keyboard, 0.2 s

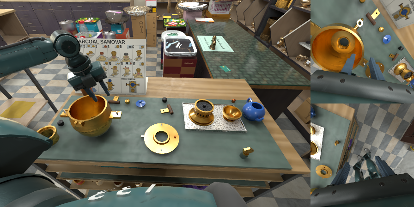R 386 234 85, 0 100 -1, 53 0 -85, 72. L -209 357 415, 18 98 10, 88 -21 43, 40. Base. Head 23 44. Camera 545, 0 70 72, 100 0 0

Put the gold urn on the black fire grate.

L> d3 f10 w1
